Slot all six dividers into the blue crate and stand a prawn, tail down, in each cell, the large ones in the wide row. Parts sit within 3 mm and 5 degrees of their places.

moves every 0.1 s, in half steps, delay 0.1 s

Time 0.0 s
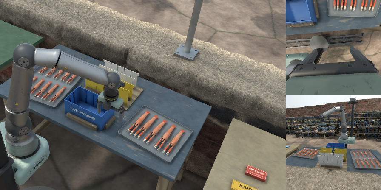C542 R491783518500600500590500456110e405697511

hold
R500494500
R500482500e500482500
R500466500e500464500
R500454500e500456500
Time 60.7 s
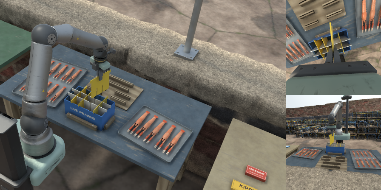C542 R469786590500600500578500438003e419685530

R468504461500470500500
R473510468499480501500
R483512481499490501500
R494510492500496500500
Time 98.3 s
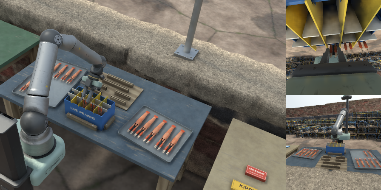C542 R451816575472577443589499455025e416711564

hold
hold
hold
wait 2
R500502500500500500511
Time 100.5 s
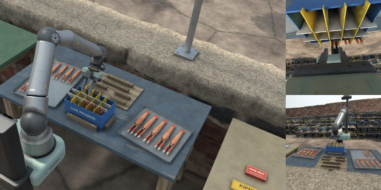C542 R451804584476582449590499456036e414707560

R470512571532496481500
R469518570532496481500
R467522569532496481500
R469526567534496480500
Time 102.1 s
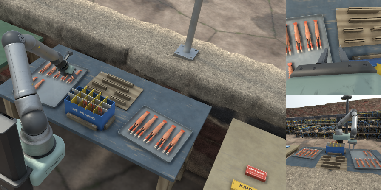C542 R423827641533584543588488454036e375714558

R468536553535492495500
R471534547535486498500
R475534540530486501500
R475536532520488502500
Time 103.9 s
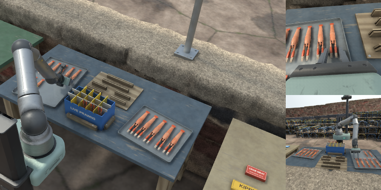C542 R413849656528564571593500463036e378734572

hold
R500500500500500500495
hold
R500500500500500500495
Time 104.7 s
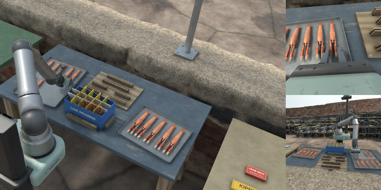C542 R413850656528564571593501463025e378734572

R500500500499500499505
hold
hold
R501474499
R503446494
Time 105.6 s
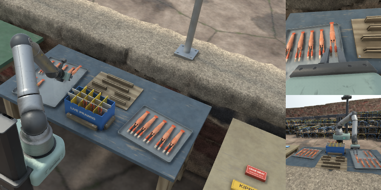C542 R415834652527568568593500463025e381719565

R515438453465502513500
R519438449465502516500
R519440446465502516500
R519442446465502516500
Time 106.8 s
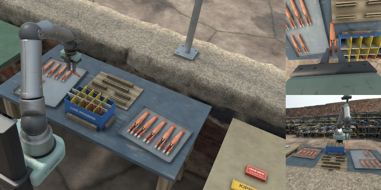C542 R427795615498600498591501458025e402691542

R523450433462502516500
R524452432462502516500
R526454430464502515500
R526454427465502516500
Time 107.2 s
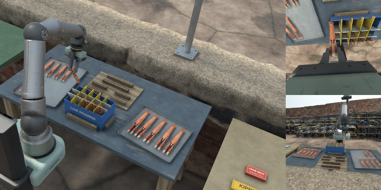C542 R432784600486595472590501456025e407690541

R526464427465502516500
R527476429468502513500
R522498446478502509500
R512516467487500504500
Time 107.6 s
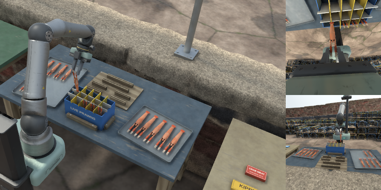C542 R438776584475583450589500455025e412690541

R507518484
R501512496
R500506500
hold
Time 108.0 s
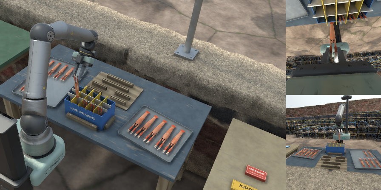C542 R439779580473579445589499455025e413691543

hold
hold
hold
R503522500
R503548500499500501500e498518526
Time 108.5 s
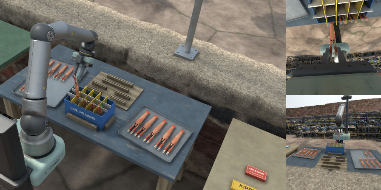C542 R439779580474580445589499455025e413691543

R501570501497500503500e499530541
R501582504496500501500
R503590503496500501500
R501592504
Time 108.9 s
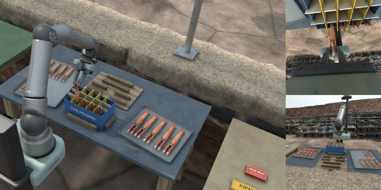C542 R440793580473578444589499455025e413698551

R500584503
R500572500
R500550500
R500530500
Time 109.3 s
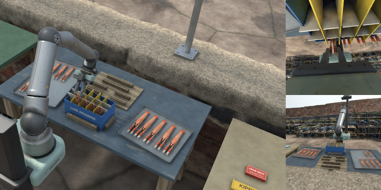C542 R440812581472577443589499455025e416707560

R500516500
R500508500
R500504500
hold
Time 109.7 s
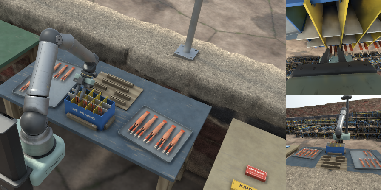C542 R440816581472577443589499455025e416709562

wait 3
R501502499501498501500
R503502497503496503500
hold
hold
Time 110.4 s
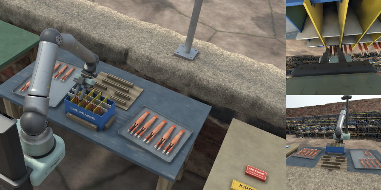C542 R440816580472577443590500456025e417709562

R500502500500498500500
hold
hold
R500500500
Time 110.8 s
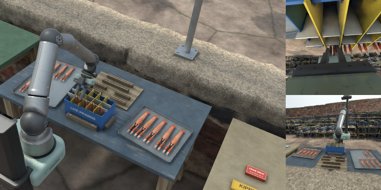C542 R440816580472577443590501457025e417709562

hold
hold
hold
R500500500500500500511
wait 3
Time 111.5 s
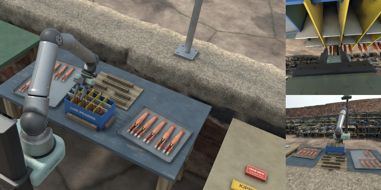C542 R440816580472577443590501457036e417709562

hold
hold
hold
hold
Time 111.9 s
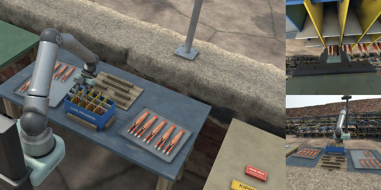C542 R440816580472577443590501457036e417709562

hold
hold
R503476508
R507452518501500499500
R505442532506500497500
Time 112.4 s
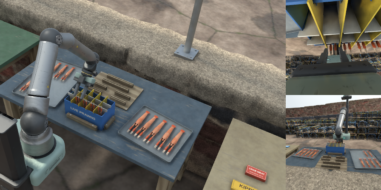C542 R441813582473578443590501457036e417708561

R497446547513500496500
R486470558521498490500
R476494566529496487500
R467510569532496484500
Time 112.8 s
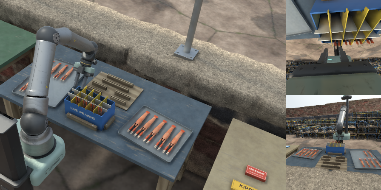C542 R439804593478586453591501458036e414703557

R467518569534498482500
R466524567534498482500
R467524566534496482500
R467526566535496481500
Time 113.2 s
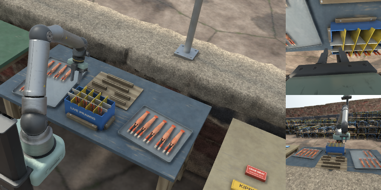C542 R432808608491597476592499460036e408700554

R467528563535498481500
R467528563534498482500e456504499
R467530563534498482500
R467532563534498482500
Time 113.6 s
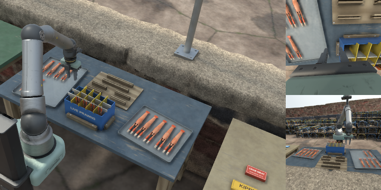C542 R425814622505600501592496462036e399700553

R469530561535498481500
R467532560535498481500
R467532560534500482500
R469534559535500484500
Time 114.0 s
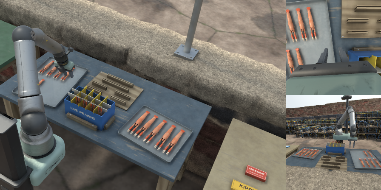C542 R417821636518595527592493461036e389704555

R467534557535498484500
R467534557536498485500
R467536557537496488500
R468536553535492492500
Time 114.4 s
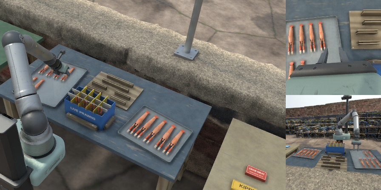C542 R410829648527581551592494461036e374714558

R471536547535490495500
R472538540530490498500
R478538532520492500500
R488528519510496498500
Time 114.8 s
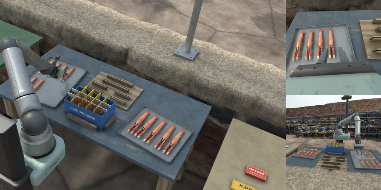C542 R403837658525566570594499466036e367726563

R496518507
hold
hold
hold
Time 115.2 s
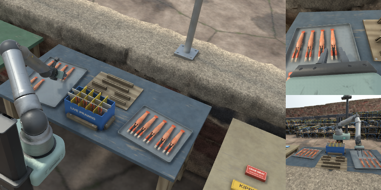C542 R402840660525564572595500467036e366732565

hold
hold
R500516500
R500534500
R500542500
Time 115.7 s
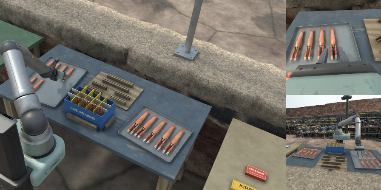C542 R402842660525564572595500467036e366732566

R500538500
R500526500
R500516500
hold
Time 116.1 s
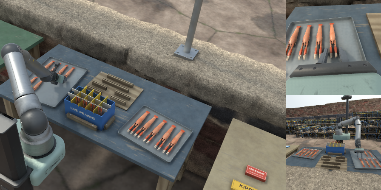C542 R402849660525564572594500467036e366738568

hold
R500500500500498500495
R500500500
R500500500500500500495
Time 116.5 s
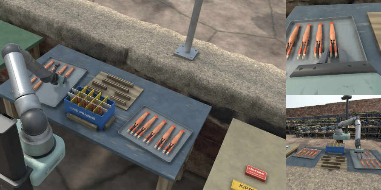C542 R402850660525564572595500468031e366739568

hold
R500500500500500500495
hold
hold
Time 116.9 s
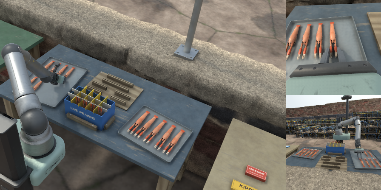C542 R402850660525564572595500468025e366739568

hold
R501474499500500500495
R503444494
R508422480494502503500
R512414467486502506500
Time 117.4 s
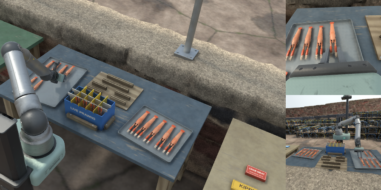C542 R403844660525564572595500468025e367734567

R515420462476502510500
R516432457468502513500
R516438454465502513500
R516440449465502513500
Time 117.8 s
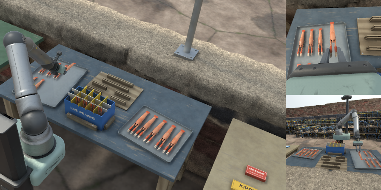C542 R406827651521577560594501466025e377713559

R515442447465502516500
R517442447464504515500
R520442444463504515500
R519444443464502515500
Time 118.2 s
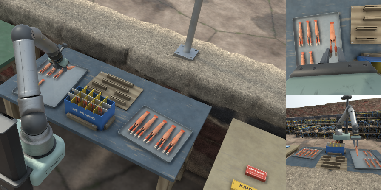C542 R409813640513592538593502464025e390700551

R520444442464502515500
R519446440463502515500
R519446437464502515500
R521446437464504515500
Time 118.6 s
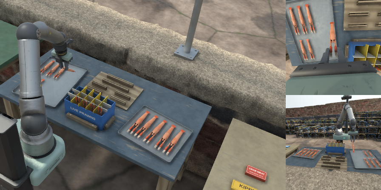C542 R414801627502599512592502462025e398694545

R521448437464504515500
R523448436464502515500
R521448435464502515500
R523450433464502515500
